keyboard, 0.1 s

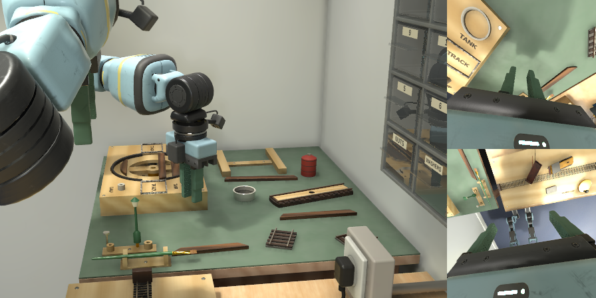R -181 197 720, 0 100 0, 17 0 -99, 110. L -66 445 1071, 0 100 1, 62 1 -78, 24. Base. Camera 1316, 0 31 95, 100 0 0

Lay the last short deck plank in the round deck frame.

L> d6 f2 s17 e4 z3
